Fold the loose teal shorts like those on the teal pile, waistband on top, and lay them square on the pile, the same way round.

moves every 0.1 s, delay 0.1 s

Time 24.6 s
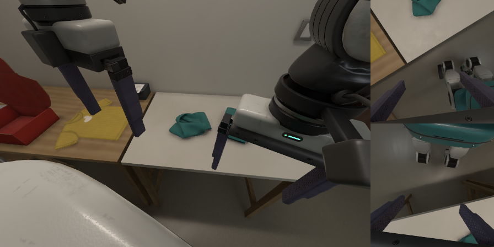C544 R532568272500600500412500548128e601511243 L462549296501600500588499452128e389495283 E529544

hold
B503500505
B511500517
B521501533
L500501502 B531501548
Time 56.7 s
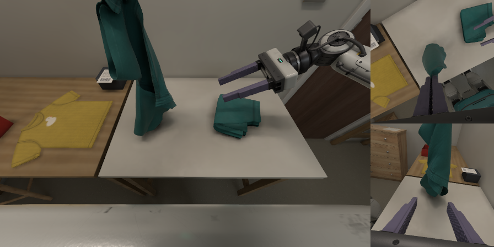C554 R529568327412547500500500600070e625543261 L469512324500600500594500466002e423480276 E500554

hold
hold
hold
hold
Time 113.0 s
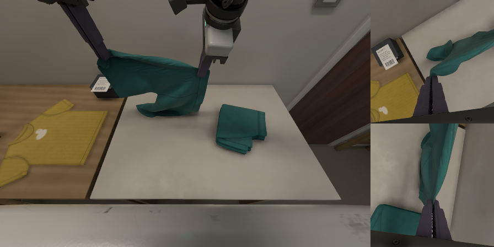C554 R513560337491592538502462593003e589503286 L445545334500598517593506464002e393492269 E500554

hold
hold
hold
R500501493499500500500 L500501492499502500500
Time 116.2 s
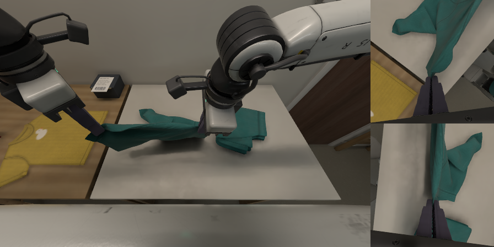C554 R513583298491598520501480598003e593509287 L444571289500600504572502430002e375505255 E500554

R499512489498500500500 L499513488499504500500
R500512490498500500500 L499514488499504500500
R500512490498500500500 L499514488499504500500
R499513490498500500500 L499514488499504500500
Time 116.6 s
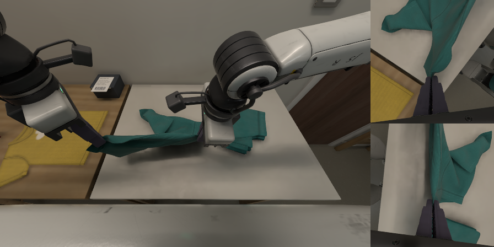C554 R512589293492598518501482598003e592511288 L444577283500600502567501426002e374507254 E500554

R499513490498500500500 L500514489498504500500
R500513491498500500500 L500514489498504500500
R500512492498500500500 L499513490499503500500
R499507495 L499508494
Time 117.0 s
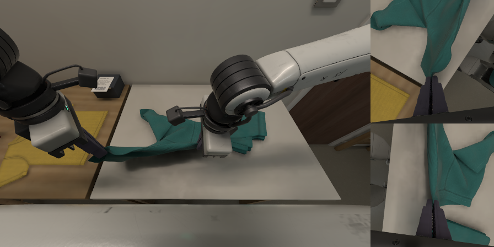C555 R512594289492599515501485599003e591514289 L444583278501600500563500422002e373510253 E500554

hold
L500500500
hold
hold
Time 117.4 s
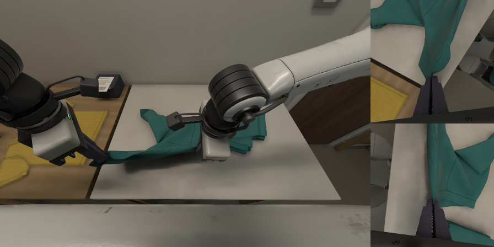C554 R512596288492599514501486599003e590515290 L443585277501600500562500422002e372511253 E500554

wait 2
R500503495499500500500 L500505494497501500500
R500506491 L499511488494501499500
R500508490499499500500 L499513486493500498500
R500508490e498501501 L499512486493500498500e497505498
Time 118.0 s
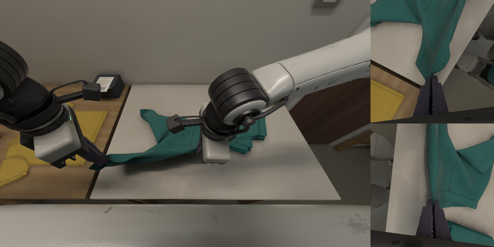C555 R512597286492599513501487599003e590516290 L443587274501600495562496421002e372512253 E500554

R500509490499500500500 L499513487492501498500e498505499
R500509491498500500500 L499513488492501498500e498507500
R500509492 L499513489492500498500e497509500
R500509492 L499513490493500498500e498507500
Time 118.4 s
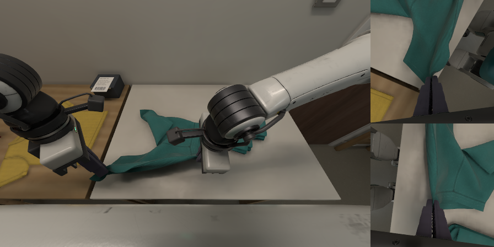C554 R512601282492599512500488599003e589517291 L443593269504599484561485422002e371515252 E500554

R500509492499500500500 L499514492495500498500
R500509493 L499514493497500499500
R500510494499500500500 L500515494498500499500
R500510495 L500515495500500498500e497514496
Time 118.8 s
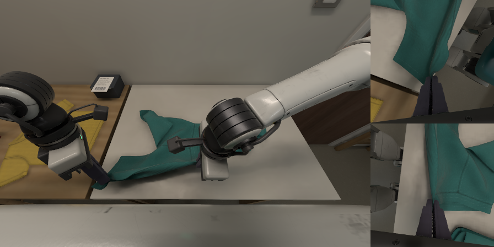C554 R512605279492599511500489599003e587519292 L442599265507597476560477424002e370519253 E500554

R500510495499500501500 L499515495500500498500e494516493
R499510495 L499515495500500498500e497511495
R500511495499500500500 L500516496
R500511495 L500516496500500499500
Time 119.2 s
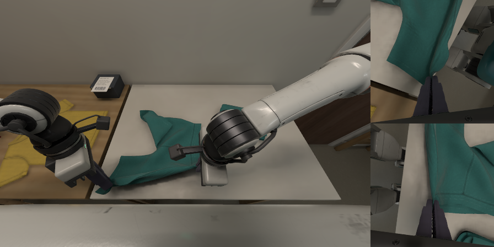C554 R512610277491599510500490600003e587522293 L442606263509597476560475424002e368524251 E500554

R500511496 L499516497500500498500
R500512496 L499516497500500498500
R500512497499500500500 L500517498500499498500e497511496
R500511498 L500516499e498511498
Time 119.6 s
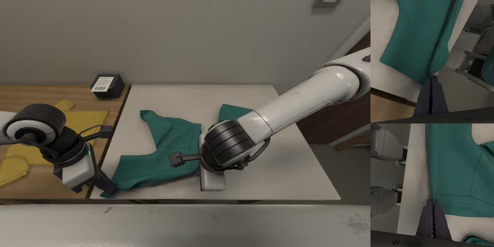C554 R512615275491599509500491600003e585526294 L442613261512596476559474424002e368527250 E500554

R500507498 L500510500
L500503500
R500500500
hold
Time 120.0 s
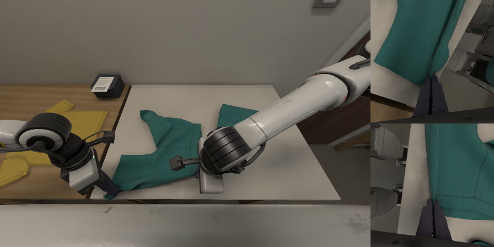C554 R512618274491599508500492600003e584529294 L442617261513596476560473424002e367530249 E500554

hold
hold
hold
R500500500500500500512 L500501500500500500512
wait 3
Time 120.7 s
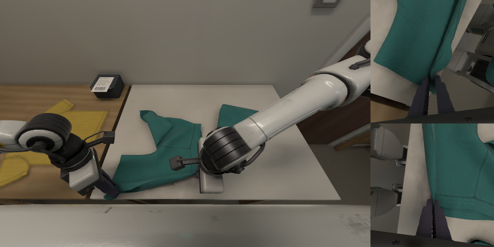C554 R512618274491599508500491600005e584529294 L442618261513596476560473424014e367530249 E500554

hold
hold
R500500500500500500515 L500499500500500500515
hold
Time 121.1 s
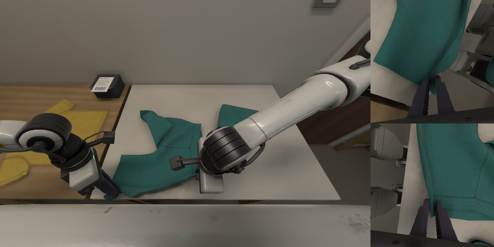C554 R512618274491599508500492600025e584529294 L442618261513596476560473424025e367530249 E500554

L500500500
hold
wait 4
R500492499500500500484 L500487499500500499496
R500485497 L500474498500499500500
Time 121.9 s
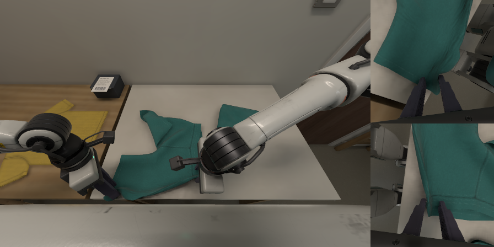C554 R512618274491599508500492600030e584529294 L442617261513596476560473424029e367530249 E500554

R500482497 L499470502501496502500
R501483498500500500510 L499471507501492504500
R500483501500500500516 L500471513501489505504
R500483502e502486497 L500472517501488505500
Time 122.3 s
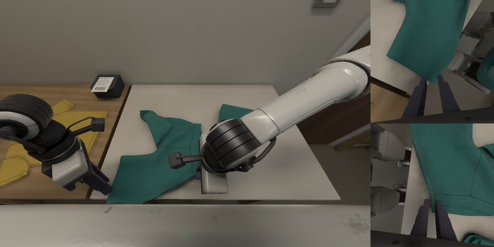C554 R512610273491599509500491600014e585524294 L442604263511597478567476429025e366527246 E500554

R500483504e502484496 L500476520501487505500
R501482506e505487496 L500481521502487505500e506487510
R501482508 L500488521502487504500e506487510
R501483509 L500493520501486503500
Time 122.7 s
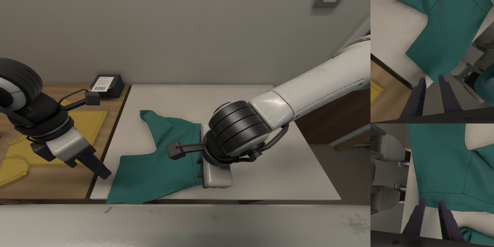C555 R512602275491599509500491600030e587518292 L442594271508598483581484443029e368522250 E500554

R501486509 L500496519501484503500
R501489510 L500496520502484502500
R501492510 L500496520502485502500
R501494510499500499500 L500496520502485502503
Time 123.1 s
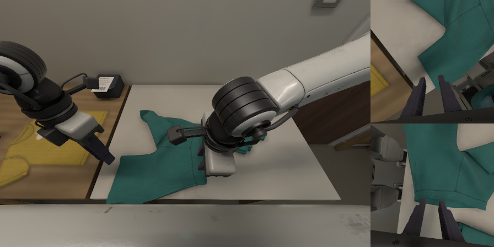C554 R512597279491599508500492600030e590515290 L442592280508599486592488463029e370519254 E500554

R500495512499500498500 L500496521502484502500
R500495513499500498500 L499497521502484502500
R500496514499500499500 L499498521502485502500
R500496515498500499503 L500498520502485502500
